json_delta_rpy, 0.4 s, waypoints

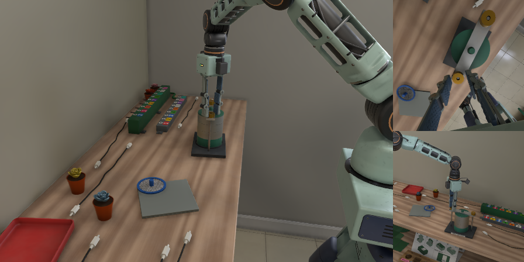R 492 -267 1023, 0 1 -100, -61 -80 -1, 37. Base. Camera 267 733 1391, 24 -88 -40, -96 -28 3

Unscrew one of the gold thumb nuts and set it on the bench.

{"arm": {"position": {"x": 0.1, "y": 0.0, "z": -0.2}, "rotation": {"roll": 0.0, "pitch": 0.0, "yaw": 0.1}, "grip": 0.13}, "base": {"forward": 0.0, "left": -0.1, "turn_left": 0.0}}
